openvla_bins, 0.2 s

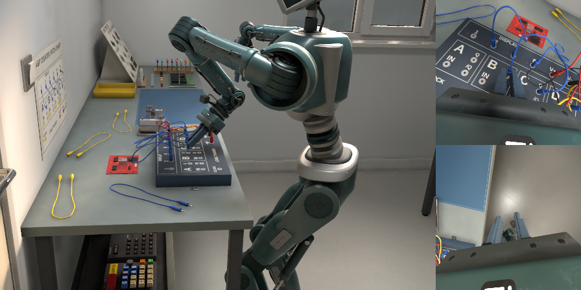R 96 -284 1963, -12 87 48, 84 -18 52, 26. L -90 -10 1537, -68 73 -1, -38 -35 86, 9. Base. Camera 628, 4 -93 -36

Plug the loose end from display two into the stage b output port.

128 128 128 128 128 128 60 128 131 130 128 128 128 0 128 128 128
